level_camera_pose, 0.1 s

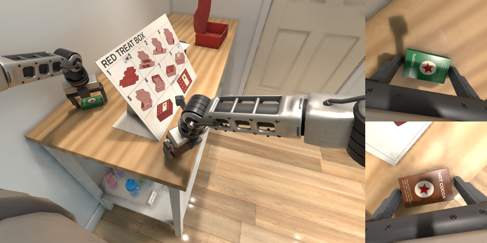R -3 468 338, -18 95 27, 82 -1 58, 107. L -371 470 546, -9 97 21, 91 0 41, 96. Base. Head 24 47. Camera 486, 0 73 68, 100 0 0
R499617334482595527582499558107 L407617387491597521591500541096 B500500500 E500500

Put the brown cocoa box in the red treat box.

R499617334482595527582499558104 L407617387491597521591500541093
